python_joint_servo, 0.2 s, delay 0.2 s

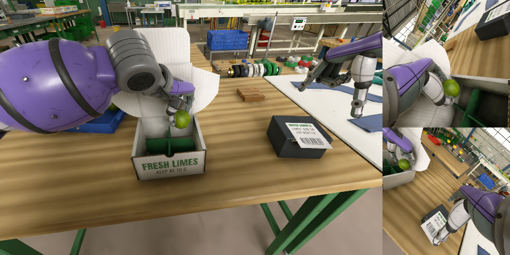R joints 132 82 -67 112 92 -80 16, 489 -341 194, 0 0 -100, 97 26 0, 72, tips 15 -12 123, 15 106 124, 6 43 75, -10 41 66. L joints 123 26 -78 103 56 -68 34, 595 -37 108, 24 3 -97, -72 67 -16, 30, tips 14 -15 124, 16 -76 125, 6 -45 63, -10 -43 56. Torso joints 270. Base. Head -8 38. Camera 212 -12 364, 78 -11 -62, -14 -99 0
right.servo_j([2.308, 1.432, -1.177, 1.953, 1.600, -1.405, 0.286])
right.gripper.move(0.072)
right.move_thumb(0.015, -0.012, 0.123)
right.move_index(0.015, 0.106, 0.124)
right.move_middle(0.006, 0.043, 0.075)
right.move_ring(-0.010, 0.041, 0.066)
left.servo_j([2.149, 0.459, -1.360, 1.789, 0.973, -1.182, 0.586])
left.gripper.move(0.030)
left.move_thumb(0.014, -0.015, 0.124)
left.move_index(0.016, -0.076, 0.125)
left.move_middle(0.006, -0.045, 0.063)
left.move_ring(-0.010, -0.043, 0.056)
torso.move(0.270)
base.move(0.000, 0.000, 0.000)
head.move(-0.139, 0.663)

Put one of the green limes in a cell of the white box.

right.servo_j([2.311, 1.431, -1.175, 1.952, 1.601, -1.408, 0.285])
right.move_thumb(0.015, -0.011, 0.123)
left.servo_j([2.077, 0.469, -1.425, 1.798, 0.872, -1.109, 0.630])
left.gripper.move(0.015)
left.move_thumb(0.016, -0.027, 0.122)
left.move_index(0.016, -0.065, 0.123)
torso.move(0.268)
head.move(-0.141, 0.665)
